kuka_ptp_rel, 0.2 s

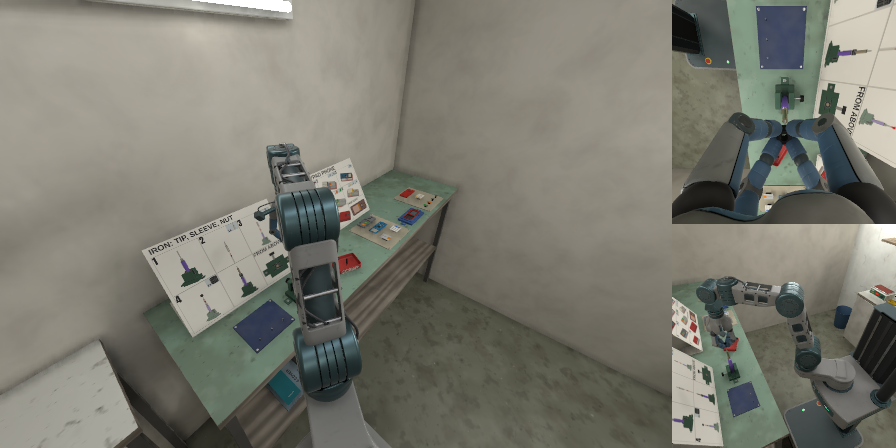R joints 33 -4 13 83 2 84 12, 530 -278 246, -1 0 -100, 74 -68 0, 14, tips 0 -17 156, 17 0 157, 0 17 157, -16 0 157. Torso joints 592. Base. Camera 0 97 733, 56 -61 -56, -74 -68 0

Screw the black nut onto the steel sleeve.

PTP_REL {A1 0.12, A2 0.14, A3 0.20, A4 0.50, A5 -0.39, A6 -0.69, A7 0.14}
GRIP(0.0)
